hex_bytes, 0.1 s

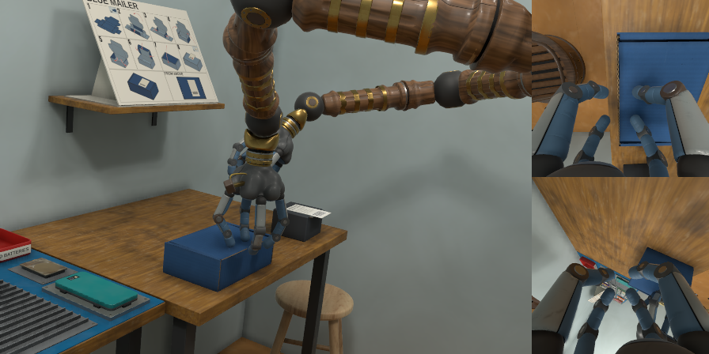R -33 331 1472, -60 70 -39, 50 -5 -86, 36, tips 0 -28 179, 33 0 178, 0 28 179, -28 0 179. L 8 420 1229, -1 100 0, -97 -1 -25, 64, tips 0 42 179, 41 0 179, 0 -41 179, -41 0 179. Base. Camera 1309, 2 21 98, 99 -11 0

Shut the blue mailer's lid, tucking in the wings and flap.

86A8307A7858855739CCE800800800800800800800800800800800800800800800800800800ACE800800800800800800800800800800800800800800800
